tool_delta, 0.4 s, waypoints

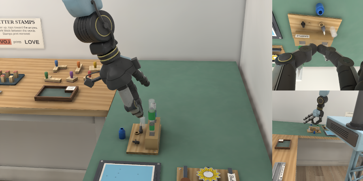R -10 522 966, 39 92 6, 3 -8 100, 0, tips 0 -13 176, 30 120 161, 0 8 178, -30 120 161. Camera 630, -1 43 90, 100 3 0

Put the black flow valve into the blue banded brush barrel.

R526463519481500486501t500501499i500500500m500498499r500500500
